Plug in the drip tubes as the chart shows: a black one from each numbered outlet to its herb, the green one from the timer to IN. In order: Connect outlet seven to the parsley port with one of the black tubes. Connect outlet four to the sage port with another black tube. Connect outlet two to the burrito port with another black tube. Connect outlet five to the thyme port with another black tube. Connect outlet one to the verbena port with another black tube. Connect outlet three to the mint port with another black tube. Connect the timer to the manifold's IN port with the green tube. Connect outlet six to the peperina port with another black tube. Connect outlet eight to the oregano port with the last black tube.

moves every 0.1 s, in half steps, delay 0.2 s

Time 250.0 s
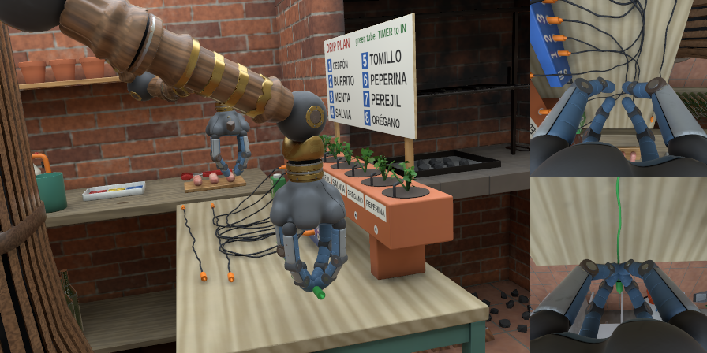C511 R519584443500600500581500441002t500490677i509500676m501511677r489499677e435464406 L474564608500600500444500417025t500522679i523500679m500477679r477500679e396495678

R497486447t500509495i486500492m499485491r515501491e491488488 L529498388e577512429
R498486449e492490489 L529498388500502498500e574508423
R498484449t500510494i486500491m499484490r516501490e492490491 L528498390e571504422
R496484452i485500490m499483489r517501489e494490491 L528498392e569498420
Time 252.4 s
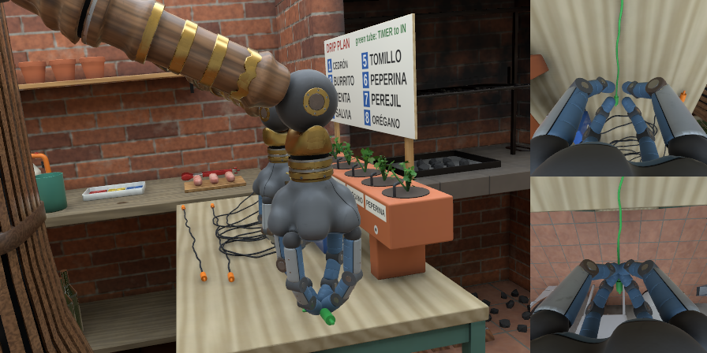C511 R519577410500600500581500441002t500490677i509500676m502512677r489499677e428456398 L511585497499600500439500421025t500522679i523500679m500477679r477500679e444474567

hold
hold
hold
Rt500512493i483500489m498481488r519501488 L493494506
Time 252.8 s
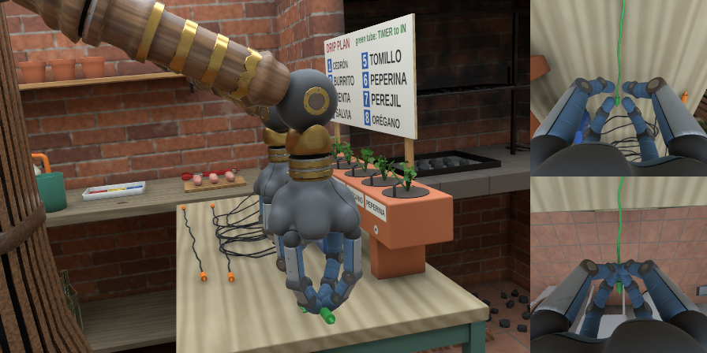C511 R519577410500600500581500441002t500490677i509500676m502512677r489499677e428456398 L511585497500600500439500421025t500522679i523500679m500477679r477500679e444475568

Rt500510494i486500491m498484490r516501490 L493492508
hold
Rt500510494
Ri485500491m499483489r517501489
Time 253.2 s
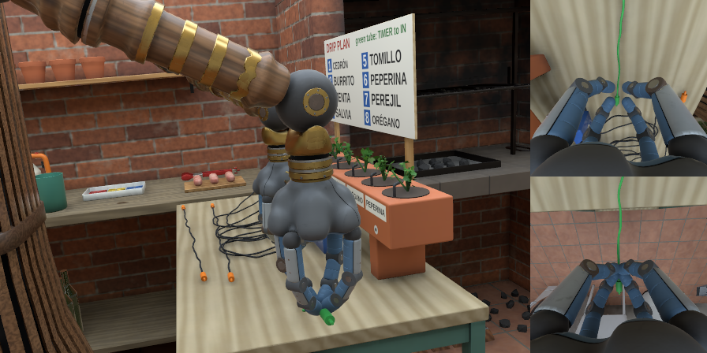C511 R519577410500600500581500441002t500490677i509500676m501512677r489499677e428456398 L511585497500600500439500421025t500522679i523500679m500477679r477500679e444475570

Rt500511493i484500490m499482488r518501488
Rt500512493i483500489m499481488r519501488
Rt500512492m499480487r520501487e505508503 L495494503e501498487
R498494502t500513492i482500488m499479487e504512499 Le508508498
